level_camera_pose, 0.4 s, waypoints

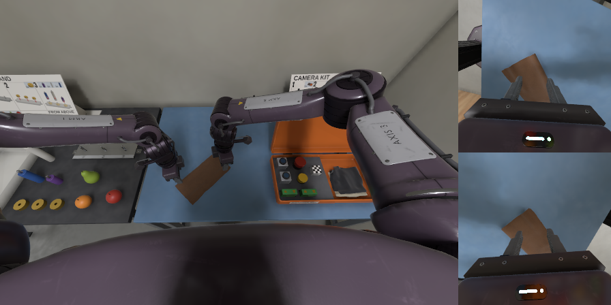R -23 623 333, -4 100 0, 26 1 -97, 51. L -204 623 274, 5 100 0, -25 1 97, 50. Base. Head -3 58. Camera 723, 0 85 52, 100 0 0
R494656333496600500526501403051 L449656319505600500475501597050 B500500500 E500500

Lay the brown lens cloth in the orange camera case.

R488660323487599503482501402051 L454660328512599497519501598051
